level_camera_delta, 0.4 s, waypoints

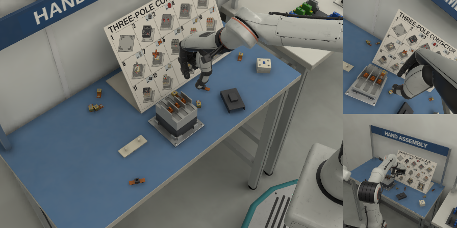R 61 974 901, -7 99 -8, -64 1 77, 16, tips 21 39 177, 21 91 179, 9 62 106, -14 57 94, -30 55 85. Base. Camera 1115, 0 79 62, 100 0 0

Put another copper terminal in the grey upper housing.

R512506511497452504493t501506500i500495499m500500500r499500500l501500499 B500500500
